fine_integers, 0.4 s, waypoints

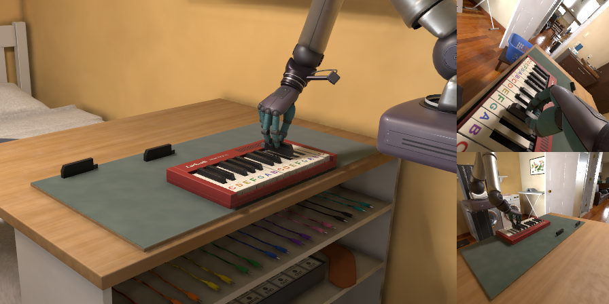R 465 58 78, 3 3 -100, -1 100 3, 6, tips 15 36 124, 24 57 125, 6 57 125, -10 43 56, -22 42 51. Base. Camera -355 1107 496, 65 -69 -32, -72 -69 3
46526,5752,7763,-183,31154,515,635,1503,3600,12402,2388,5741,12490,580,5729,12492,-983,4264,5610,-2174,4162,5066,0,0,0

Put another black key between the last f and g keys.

46441,5773,7355,-356,30287,694,0,1527,4722,12081,2293,5220,12302,542,5179,12275,-1002,4246,5605,-2101,4081,5104,0,-3,-1
